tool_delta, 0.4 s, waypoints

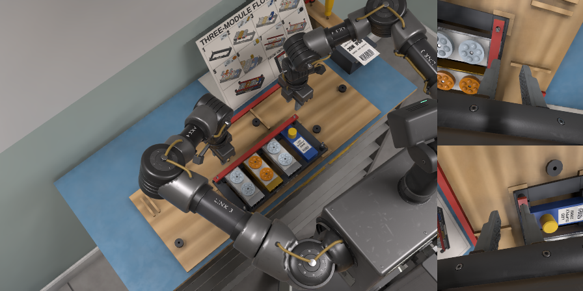R 126 1380 811, 0 100 0, 63 1 -78, 29. L -114 1375 625, -1 100 0, -63 -1 77, 29. Base. Camera 1499, -8 90 43, 100 9 0

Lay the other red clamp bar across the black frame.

R606399513499500500500 L393601509500500501501 B500500500
